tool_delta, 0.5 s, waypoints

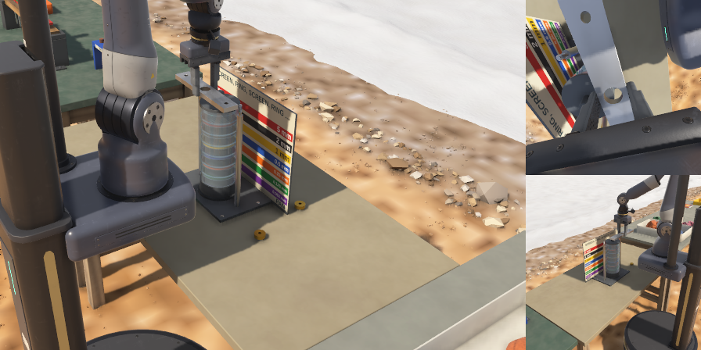R -109 635 1397, 0 100 1, -81 1 -59, 40. Base. Camera 975, 3 53 85, 100 -5 0

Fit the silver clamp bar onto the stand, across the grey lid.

R479455504500500499490 B500500500
